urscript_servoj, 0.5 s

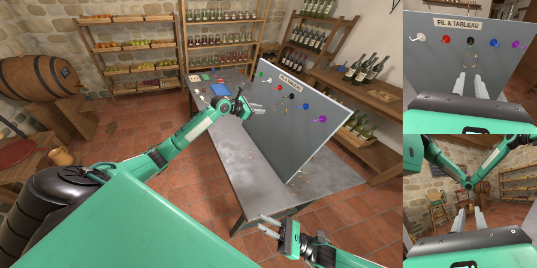R joints 65 49 -125 109 -150 -49 13, 353 -72 1028, -8 99 12, 100 8 0, 24. L joints 37 22 -25 98 57 -48 157, 738 94 1223, 68 -69 -25, -73 -68 -9, 24. Torso joints 824. Base. Camera 125 42 1617, 60 37 -71, 52 -85 0
servoj([1.1324, 0.8607, -2.1868, 1.8977, -2.6174, -0.8553, 0.2191]) # right
rq_move(200) # right
servoj([0.6463, 0.3889, -0.4296, 1.7179, 1.0014, -0.8442, 2.7482]) # left
rq_move(200) # left
set_torso([0.824])
set_base([0.000, 0.000, 0.0000])

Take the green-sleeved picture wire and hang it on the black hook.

halt
